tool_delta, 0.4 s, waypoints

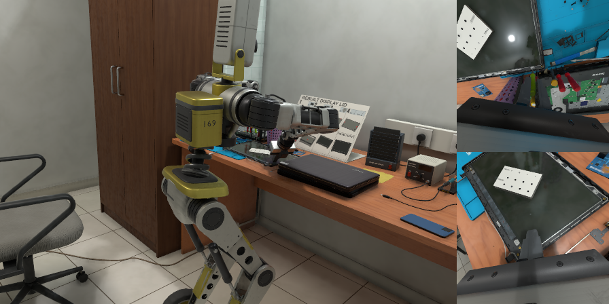R 241 548 1727, -20 77 61, 95 1 30, 0. L 163 455 2034, 15 99 4, -30 0 95, 10. Base. Camera 1320, 1 29 96, 100 -4 0

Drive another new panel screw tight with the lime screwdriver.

R498500502500499500500 L500501503500501612490
